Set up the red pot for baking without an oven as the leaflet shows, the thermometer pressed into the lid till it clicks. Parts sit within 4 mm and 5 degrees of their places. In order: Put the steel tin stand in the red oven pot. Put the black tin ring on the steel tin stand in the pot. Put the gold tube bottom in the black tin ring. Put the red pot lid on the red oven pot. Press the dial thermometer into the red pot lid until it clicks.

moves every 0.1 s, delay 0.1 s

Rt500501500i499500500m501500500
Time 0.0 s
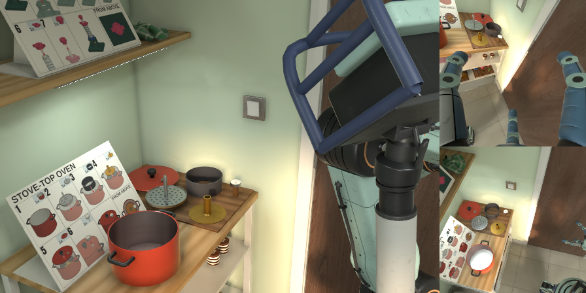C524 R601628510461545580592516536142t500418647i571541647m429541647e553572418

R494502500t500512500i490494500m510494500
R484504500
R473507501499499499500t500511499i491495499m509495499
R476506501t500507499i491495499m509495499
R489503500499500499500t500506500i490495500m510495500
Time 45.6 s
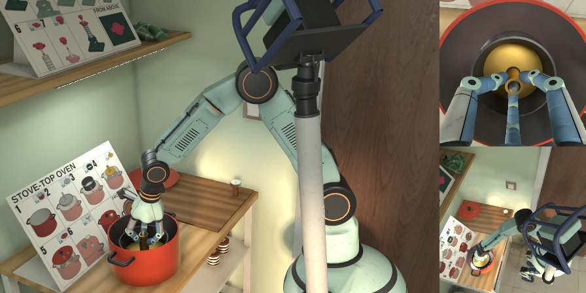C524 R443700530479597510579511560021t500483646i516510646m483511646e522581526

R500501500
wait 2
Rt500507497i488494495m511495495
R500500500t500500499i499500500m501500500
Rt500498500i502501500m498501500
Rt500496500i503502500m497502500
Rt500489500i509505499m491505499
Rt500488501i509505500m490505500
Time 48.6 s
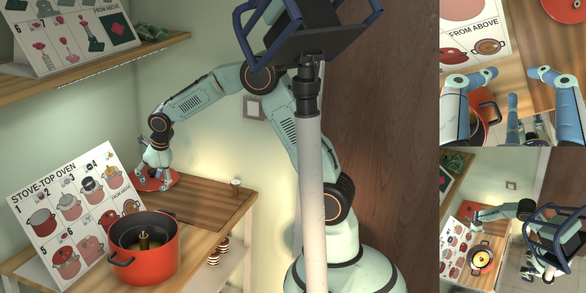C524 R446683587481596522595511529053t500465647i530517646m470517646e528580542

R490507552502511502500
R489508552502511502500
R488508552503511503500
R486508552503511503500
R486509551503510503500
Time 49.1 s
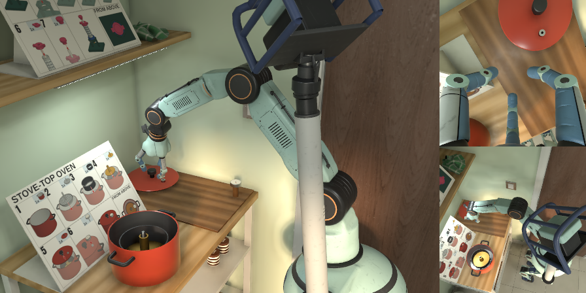C524 R441687616484594529599514509053t500465647i530517646m470517646e519591555

R485510550503510503500
R485510550503509503500
R485511550503508503500
R486513546502506502500
R487516539502503501500
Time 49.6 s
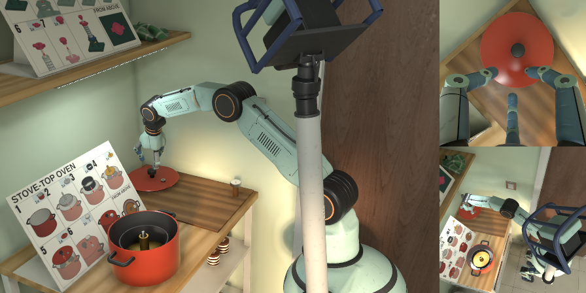C524 R435692645485592536598519492053t500465647i530517646m470517646e510611569

R491518526501501501500
R495517513
R498509504501500501500
R500503501
hold
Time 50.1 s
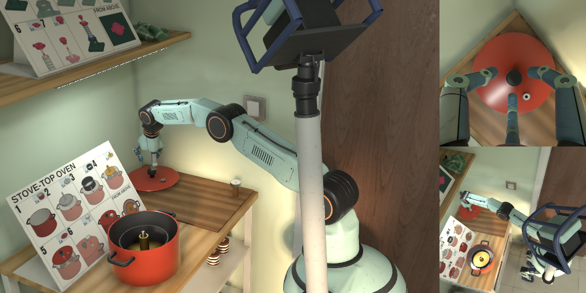C524 R432700657486592537597520489053t500465647i530517646m470517646e506629577

hold
R500507500
R501514500
R501519500
R501520500
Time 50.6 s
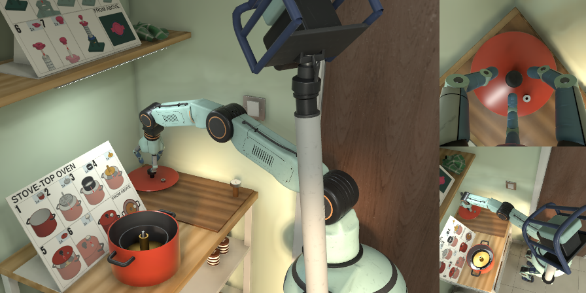C524 R432703657485591538597520489053t500465647i530517646m470517646e506629577

R501518500
R500513500
R500507500
hold
hold
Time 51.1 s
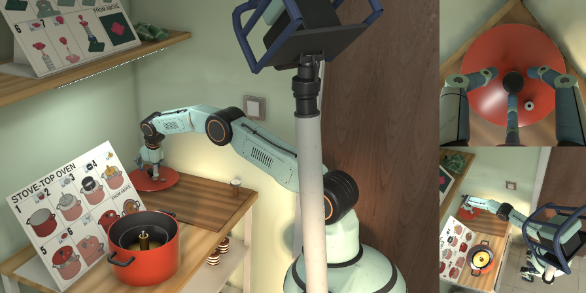C524 R432711657485591538597520490053t500465647i530517646m470517646e505632578

Rt500505500i496498500m504498500
hold
Rt500505500i496498500m504498500
Rt500505500i496497500m504498500
Rt500505500i496498500m504498500
Rt500505500i496498500m504498500
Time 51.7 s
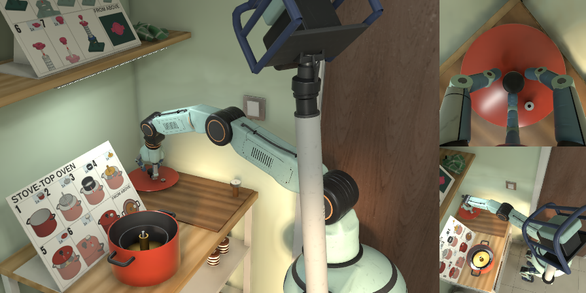C524 R432711657485591538597520490042t500471647i526515646m474515646e505632578

Rt500505500i496498500m504498500
Rt500505500i496497500m499500500
Rt500505500i496497500m499500500
Rt500505498i494496497m507496497
Rt500512494i484491492m518490492
Rt500515492i480488489m521488490
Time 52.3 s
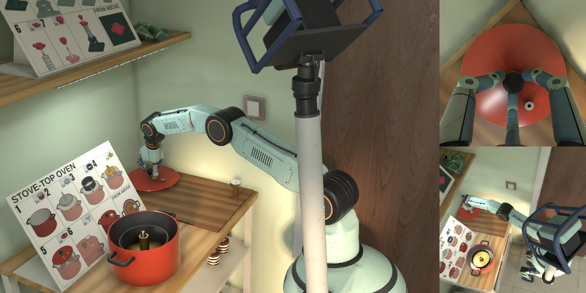C524 R432711657485591538597520490033t500478647i521512647m476514646e505632578

Rt500517491i478487487m522487488
Rm522487489
Rt500516492
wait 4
R500498500
hold
hold
R500488500
R500476499
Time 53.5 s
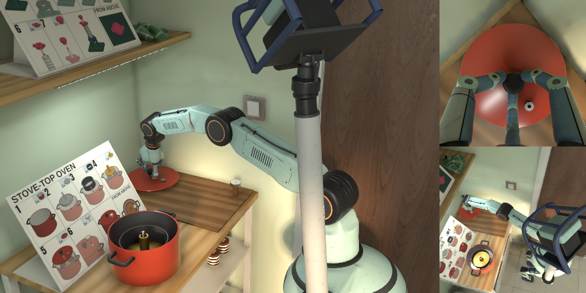C524 R432711657485592537597520489030t500480646i520512646m478513646e505632578

R503463496t500517492i478486487m524487487
R506456490500497500500t500518491i477485486m526486486
R511455480500493500500t500521489i474483483m528484483
R517462470500490500500t500523487i471482480m531483480
R521471463499486499500m530483481
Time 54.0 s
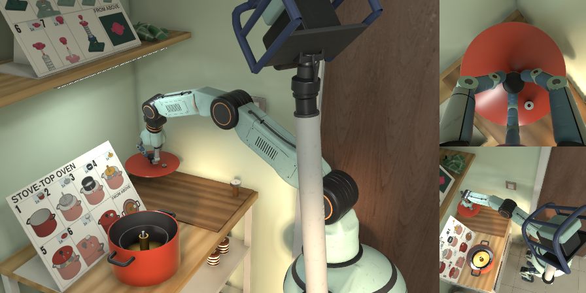C524 R435691651482591537598520496029t500480646i520512646m478513646e509617573

R523480459499483499500
R523487460499482499500t500522488
R522490461499482499500
R522491462499482499500
R522490462499482499500
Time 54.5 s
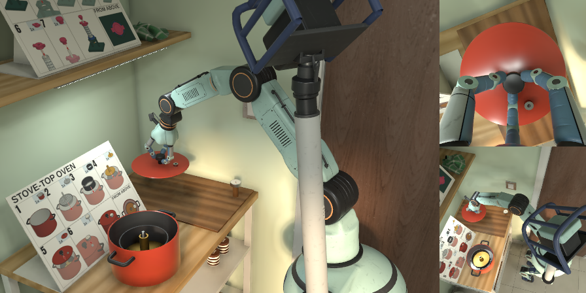C524 R446682630473592529594519527029t500480645i519512646m478513646e523591560

R522490462498481499500
R521491462498481499500
R520491463499482499500
R520491463499482499500
R519491462499482499500
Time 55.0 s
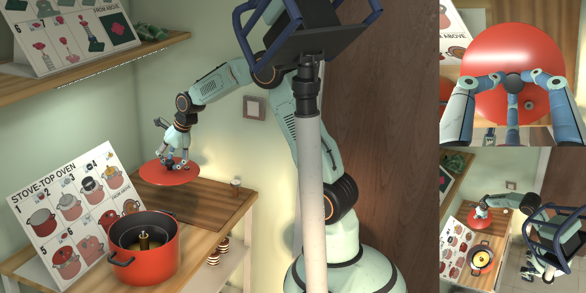C524 R456677608466592517580519558029t500480645i519512646m478513646e536578549

R518491462499482499500
R516491461499481498500
R513491459499481498500
R509492458499482499500
R506493458499482499500
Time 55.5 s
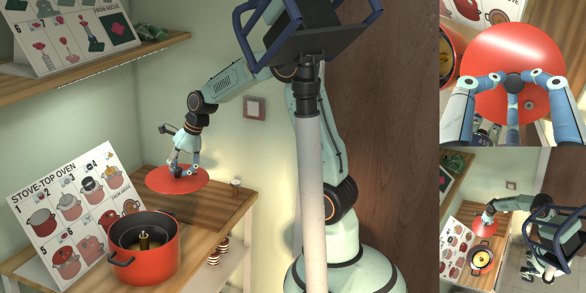C524 R464673586464593505556517581029t500480645i519512646m478513646e547571538

R502493458500481499500
R498493457500481499500
R494495458499481499500
R489496459499482499500
R483497459500482499500
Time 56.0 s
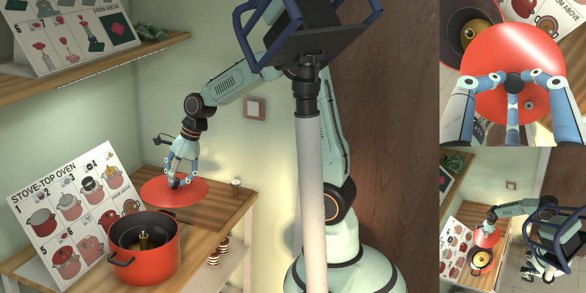C524 R463670562466594492525517595029t500480645i519512646m478513646e552568532

R478497460500482499500
R475498459499483499500
R473500458499486500500
R474503460500490500500
R478505465500493500500
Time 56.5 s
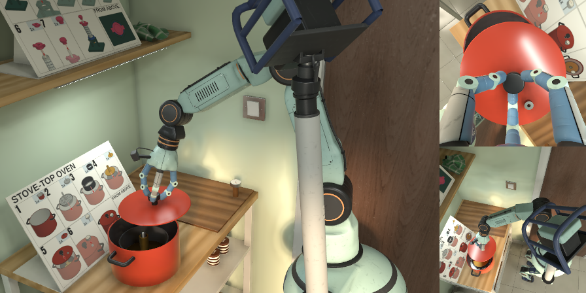C524 R450670539472594483496516599029t500480645i519512646m478513646e545571532

R485508476
R491510486i472482480m531482480
R496506494
hold
R501499501
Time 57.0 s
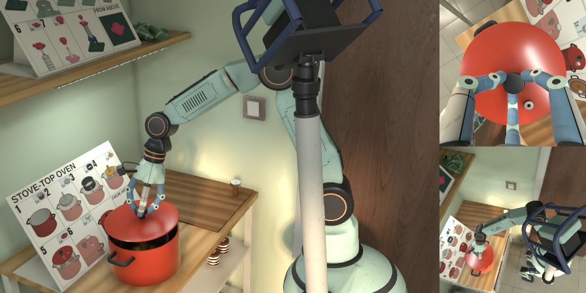C524 R443675530473595482492516598029t500480645i520511646m478513646e537573530

hold
hold
R501503500500499501500
R501508500
R501511500499499501500
